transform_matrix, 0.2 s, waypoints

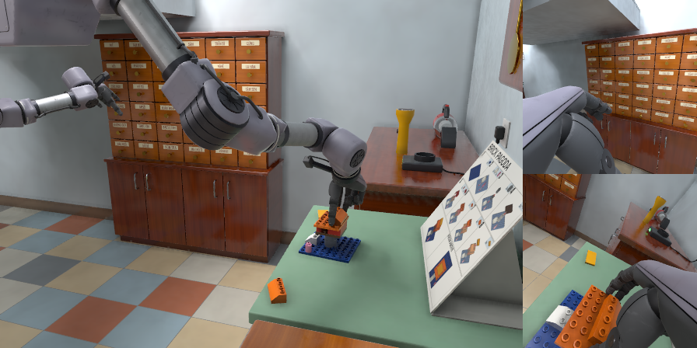R 442 -499 95, -2 13 -99, 98 19 1, 73, tips 15 3 124, 24 90 125, 5 91 125, -11 40 65, -27 38 59. L 511 436 293, 66 -9 -75, -46 -83 -30, 96, tips 15 12 123, 26 -105 124, 5 -106 125, -16 -106 122, -40 -102 103. Base. Camera -474 -919 496, 78 55 -29, 58 -82 -1
right matrix: -0.185 0.983 -0.016 0.442 0.975 0.186 0.125 -0.499 0.126 0.008 -0.992 0.095; gripper: 0.073; thumb: 0.015 0.003 0.124; index: 0.024 0.090 0.125; middle: 0.005 0.091 0.125; ring: -0.011 0.040 0.065; little: -0.027 0.038 0.059
left matrix: 0.593 -0.464 0.658 0.511 -0.547 -0.832 -0.094 0.436 0.591 -0.305 -0.747 0.293; gripper: 0.096; thumb: 0.015 0.012 0.123; index: 0.026 -0.105 0.124; middle: 0.005 -0.106 0.125; ring: -0.016 -0.106 0.122; little: -0.040 -0.102 0.103
base: 0.000 0.000 0.000

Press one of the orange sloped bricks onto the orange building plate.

right matrix: -0.181 0.983 -0.015 0.442 0.977 0.182 0.113 -0.500 0.114 0.006 -0.994 0.097; index: 0.025 0.091 0.125; middle: 0.005 0.090 0.125; ring: -0.011 0.040 0.066
